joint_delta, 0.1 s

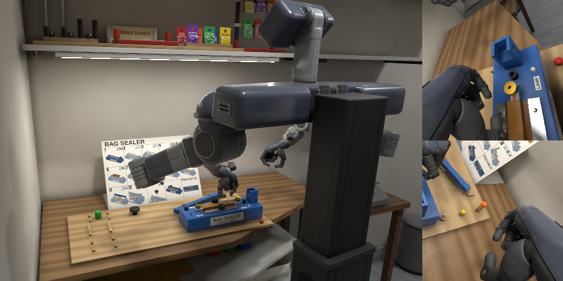R joints 80 73 -88 97 84 -57 -18, 485 -317 179, 1 0 -100, 85 53 1, 10, tips 17 30 107, 18 65 108, 7 44 74, -10 40 66, -22 39 60. L joints 17 62 -87 79 70 -51 -13, 471 -83 94, -1 0 -100, -29 96 0, 16, tips 17 -25 107, 17 -69 108, 7 -44 74, -10 -40 66, -22 -39 59. Torso joints 648. Base. Camera -609 642 657, 83 -49 -25, -50 -86 3

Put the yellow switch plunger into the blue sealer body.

R500500500500501500500501t500499500i500500500m500500500r500500500l500500500 L438506504451420529643501t501500500i500500500m500500500r500500499l500500500 B500500500
